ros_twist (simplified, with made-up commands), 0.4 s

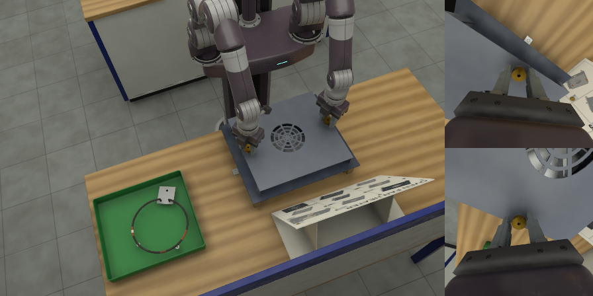R 440 -133 146, -1 -1 -100, 73 69 -1, 35. L 403 164 145, 0 0 -100, 86 51 0, 34. Base. Camera 1088 -286 1277, -51 5 -86, 22 97 -7

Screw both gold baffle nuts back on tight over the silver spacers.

right_twist: {linear: {x: 0.001, y: 0.001, z: -0.002}, angular: {x: 0.02, y: 0.01, z: 2.21}}
right_gripper: {position: 0.035}
left_twist: {linear: {x: -0.001, y: 0.000, z: 0.000}, angular: {x: 0.01, y: 0.00, z: 2.21}}
left_gripper: {position: 0.034}
cmd_vel: {linear: {x: 0.000, y: 0.000}, angular: {z: 0.000}}
